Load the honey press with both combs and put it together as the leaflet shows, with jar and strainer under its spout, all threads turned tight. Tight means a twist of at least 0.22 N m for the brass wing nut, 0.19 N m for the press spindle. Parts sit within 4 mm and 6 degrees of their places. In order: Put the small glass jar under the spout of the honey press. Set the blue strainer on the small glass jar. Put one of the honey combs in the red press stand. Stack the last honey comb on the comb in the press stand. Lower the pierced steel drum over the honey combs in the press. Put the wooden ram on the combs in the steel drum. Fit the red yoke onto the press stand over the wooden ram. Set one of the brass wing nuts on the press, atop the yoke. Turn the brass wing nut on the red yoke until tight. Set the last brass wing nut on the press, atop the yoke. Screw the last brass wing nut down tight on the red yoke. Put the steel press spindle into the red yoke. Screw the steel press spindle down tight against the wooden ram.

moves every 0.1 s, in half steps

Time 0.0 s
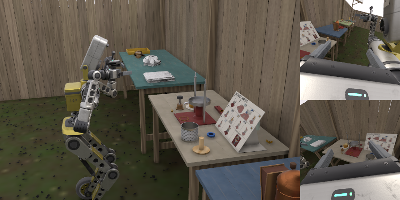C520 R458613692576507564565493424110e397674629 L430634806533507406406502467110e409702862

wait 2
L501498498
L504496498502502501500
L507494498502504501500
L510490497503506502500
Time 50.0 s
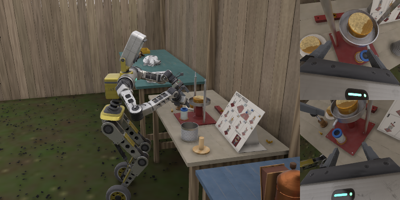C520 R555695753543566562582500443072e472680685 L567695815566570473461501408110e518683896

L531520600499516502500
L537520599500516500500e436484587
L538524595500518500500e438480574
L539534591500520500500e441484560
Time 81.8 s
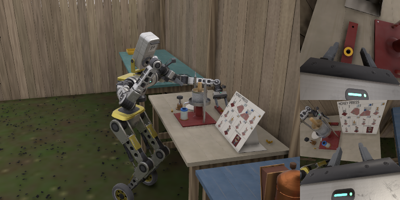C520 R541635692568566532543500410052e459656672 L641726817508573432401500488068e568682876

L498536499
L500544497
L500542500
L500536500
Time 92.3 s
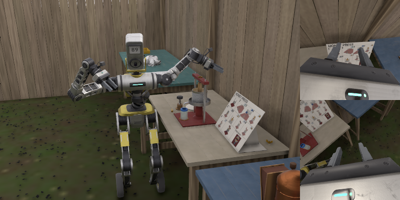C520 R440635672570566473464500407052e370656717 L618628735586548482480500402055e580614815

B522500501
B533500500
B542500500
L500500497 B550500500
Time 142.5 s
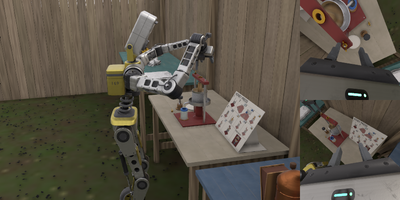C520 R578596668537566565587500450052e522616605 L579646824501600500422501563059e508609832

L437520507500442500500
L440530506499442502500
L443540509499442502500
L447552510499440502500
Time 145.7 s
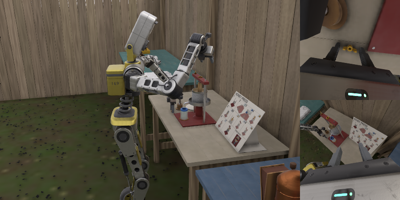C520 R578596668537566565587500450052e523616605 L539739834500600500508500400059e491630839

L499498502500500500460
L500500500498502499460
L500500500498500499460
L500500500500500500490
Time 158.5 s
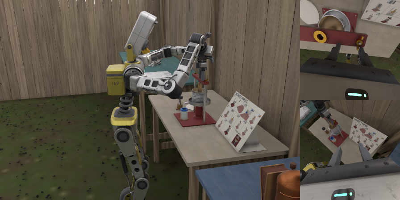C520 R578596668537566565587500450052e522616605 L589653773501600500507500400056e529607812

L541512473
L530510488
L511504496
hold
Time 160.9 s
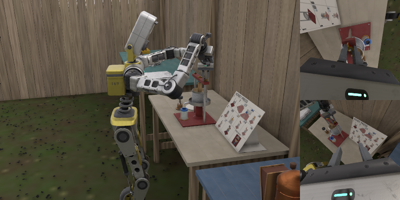C520 R578596668537566565587500450052e523616605 L595655769500600500404500526016e533609806

L502500501500520500500
hold
hold
L502500501500502500540
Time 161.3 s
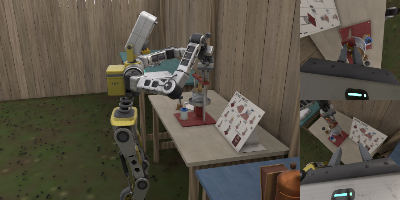C520 R578596668537566565587500450052e523617605 L595655769500600500405500531016e533609806

hold
hold
hold
L498494499
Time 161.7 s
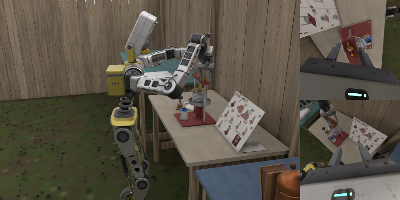C520 R578596668537566565587500450052e523617605 L595655769500600500405500532056e533609806

L498468499
L495446504500496500506
L472450526500478500500
L447466552500458500510
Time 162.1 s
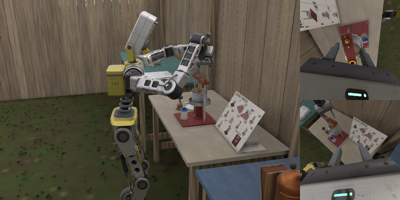C520 R578596668537566565587500450052e523617605 L591645773500600500402500520070e531605808

L431484570500444500500
L424496575499438502506
L424504575499440502500
L426510577502444501503
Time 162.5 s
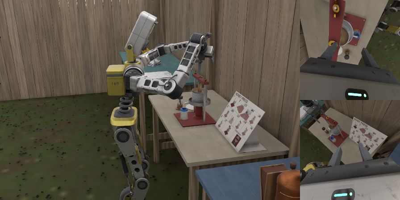C520 R578596668537566565587500450052e523617605 L574645789501600500403501476079e517607825

L424518578502448501500
L426526577499452502500
L429534576499458502500
L430540575499464502500
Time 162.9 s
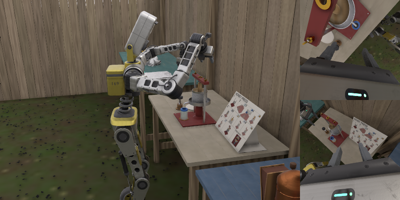C520 R578596668537566565587500450052e523617605 L558651806501600500417501444079e497612837

L431544573502466501500
L433546574502468501500
L437550575500468500500
L444554576499466502500
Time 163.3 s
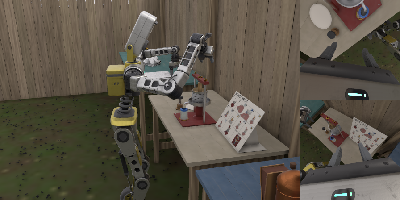C520 R578596668537566565587500450052e523617605 L543662823501600500434500425079e477618843

L458562574499466502500
L474572573500466500500
L495582569502468501500
L514586564502470501500
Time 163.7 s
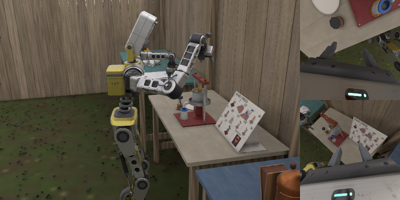C520 R577596668538566565587500450052e523617605 L539678839500600500455500410079e467619843

L534586554500472500500
L549586545501474498500
L560584536501478498500
Re499500502 L565578530501482498500e585506488
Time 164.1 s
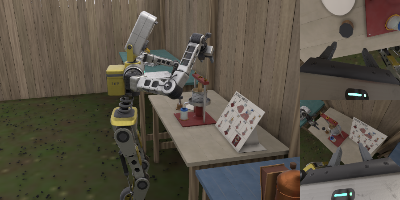C520 R578596668538566565587500450052e523617605 L550697848499600500473500404079e479621843

L557562521501486498500e578506487
L543544513501490498500
L525522507
hold
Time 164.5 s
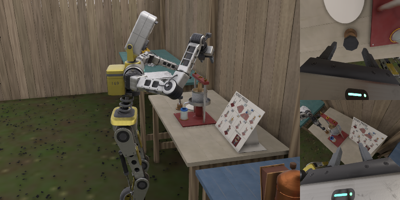C520 R578596668537566565587500450052e523617605 L557706851500600500479500402079e491622840

L501500498
hold
L501502498
L500516497
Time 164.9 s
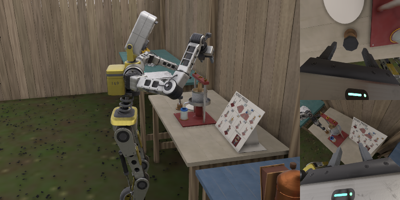C520 R578596668537566565587500450052e523617605 L557706851500600501479501402079e491622840

L501530496
L502538497
L501538498
L498532499
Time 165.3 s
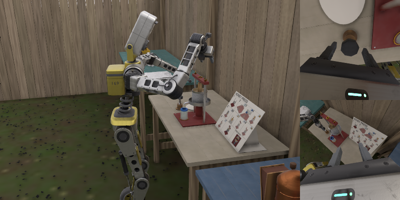C520 R578596668537566565587500450052e523617605 L557714851500600500479500402079e494625839

L500524500
L500512500
hold
hold
L500500500499500502460
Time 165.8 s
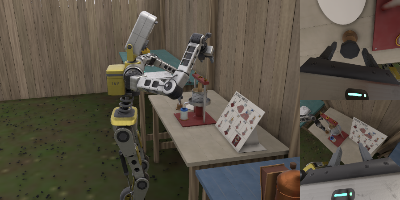C520 R578596668537566565587500450052e523617605 L557717850500600500479501402079e495626838

L500500500499500502460
L500500500500500500460
L500500500500500500460
L500500500500500500490
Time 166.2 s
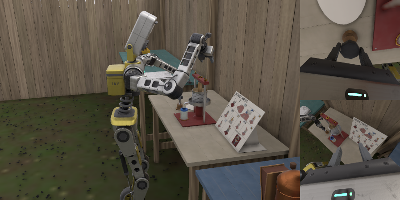C520 R578596668537566565587500450052e523617605 L557717851500600500479500402055e496626838

L500500500500500500490
L500500500500500500490
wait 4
L500472500
L501440498
L502420494498496499500
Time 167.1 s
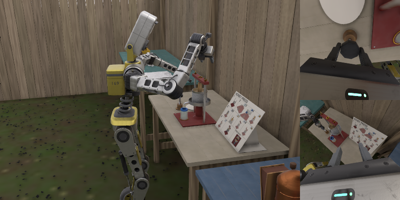C520 R578596668537566565587500450052e523617605 L557710851500600500479500402055e493624839

L505412484498492499500
L513412464500482500500
L518414443500472500500
L523414434500468500500
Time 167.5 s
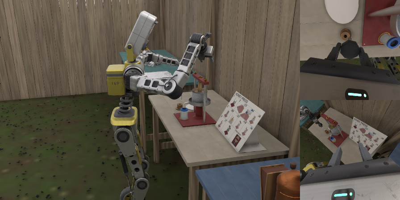C520 R578596668537566565587500450052e523617605 L560691843500600500492500400055e489620841

L523414434499466502500
L521414433499464502500e522478492
L520416432499460502500e525476491
L517416432500454500500e529476489
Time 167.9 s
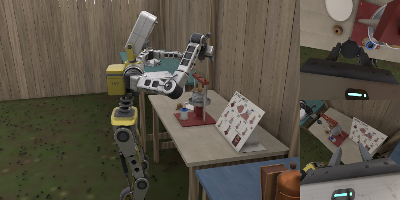C520 R578596668537566565587500450052e523617605 L565672828500600500520500402055e493615839

L513416431500448500500e530476488
L506418434499438502500e524474488
L503424437497432500500
L504430442498428499500
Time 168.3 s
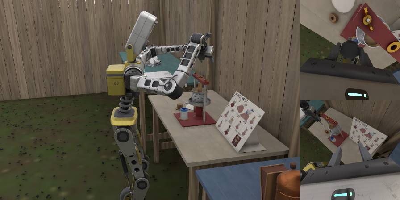C520 R578596668537566565587500450052e523617605 L566654814500600500561500421055e498610837

L506438449500426500500
L520440455499426502500
L535442461499428502500
L552442465499428502500
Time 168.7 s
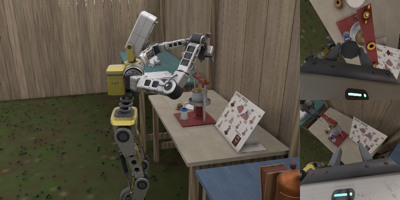C520 R578596668537566565587500450052e523617605 L571641803500600500594500465055e507604832

L564442469500428500500e559458447
L572446472500430500500e560456438
L571452477500436500500
L552478485500454500500
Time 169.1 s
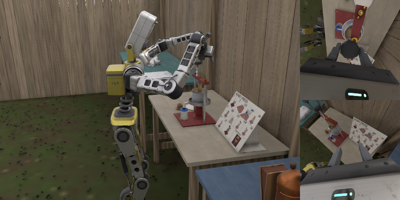C520 R578596668538566565587500450052e523617605 L586629797499600499598501517055e520596818

L532504492501472498500
L514510498
hold
L500500500498500499500
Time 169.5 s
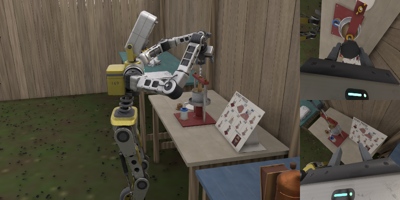C520 R578596668537566565587500450052e523617605 L590630796500600500596500529055e523595815

hold
L499500502500500500500
L500506500502500501500
L498512499504500501500
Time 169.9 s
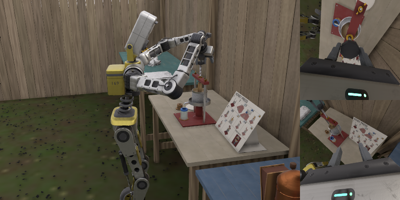C520 R578596668537566565587500450052e523617605 L590630796500600500595500530055e523596815

L498514499
L500512500
L500508500
hold
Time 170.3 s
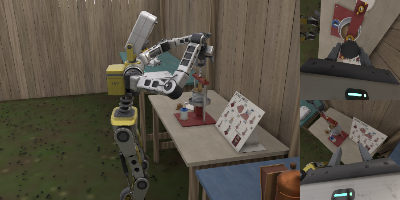C520 R578596668537566565587500450052e523617605 L590633796500600501596499530055e523597816

hold
L500502500500542500500
L500502500500586500500
L500502500500602500500
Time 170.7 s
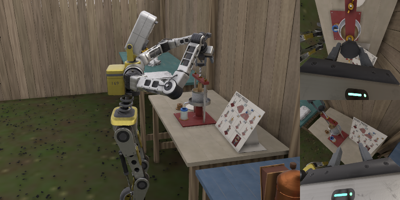C520 R578596668537566565587500450052e523617605 L590633796500600501599500488055e523597816

L500502500500604500500
L500502500500604500500
L500502500501602498500
L500502500500602497500
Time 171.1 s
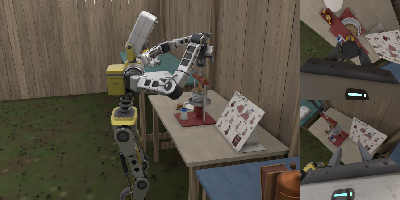C520 R578596668537566565587500450052e523617605 L590633796501600501562500422055e523598816

L500502500498602499500
L500502500498602499500e499500502
L499502502498604499500
L499502502500604500500
